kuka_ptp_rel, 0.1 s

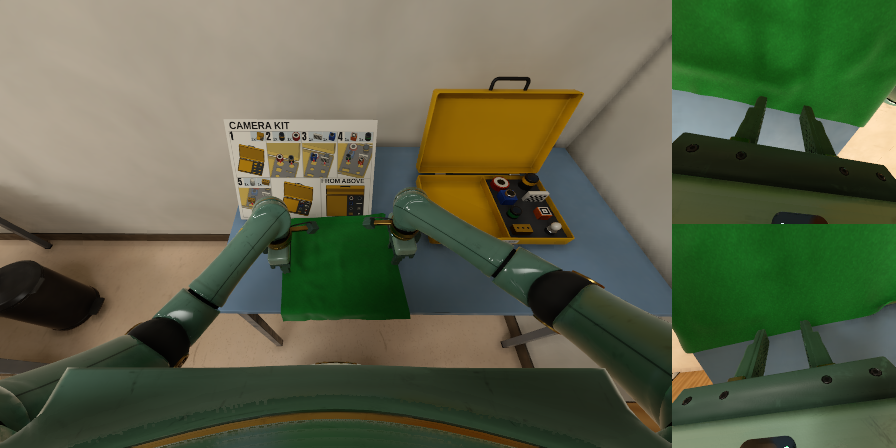R joints 38 24 -58 80 73 -102 -19, 442 -163 37, -1 0 -100, 100 7 -1, 40. L joints 22 10 -33 84 57 -117 -15, 418 139 34, -1 1 -100, -100 -8 1, 42. Torso joints 430. Base. Head 0 56. Camera 109 0 675, 56 0 -83, 0 -100 0

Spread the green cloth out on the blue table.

R: PTP_REL {A1 -0.09, A2 -0.40, A3 -0.10, A4 -1.24, A5 -0.66, A6 1.11, A7 -0.95}
L: PTP_REL {A1 0.13, A2 0.05, A3 -0.34, A4 -1.11, A5 -0.64, A6 1.55, A7 -0.85}
